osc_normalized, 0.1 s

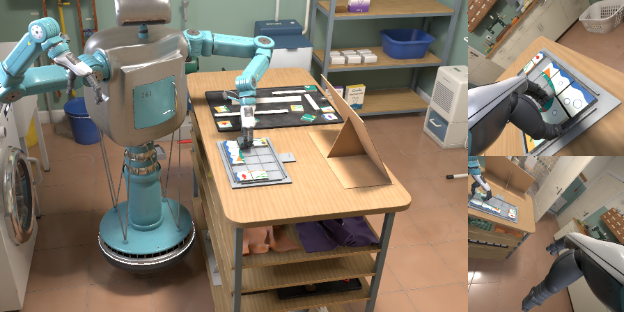R 360 -400 362, 0 0 -100, 92 38 0, 96, tips 15 -12 123, 21 106 124, 4 106 125. L 472 197 35, -9 6 -99, -86 51 11, 50, tips 16 -13 124, 24 -78 125, 7 -78 125. Base. Camera 1771 -1066 1050, -63 58 -52, 67 74 2

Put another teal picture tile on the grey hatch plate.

[0.000, 0.000, 0.000, 0.000, 0.000, 0.000, -1.00, 0.000, 0.000, 0.000, 0.000, 0.000, 0.000, 0.000, 0.000, 0.000, -0.001, -0.001, -0.016, 0.000, 0.000, 0.000, 0.27, 0.000, 0.000, 0.000, 0.000, 0.000, 0.000, 0.000, 0.000, 0.000, 0.000, 0.000, 0.000]
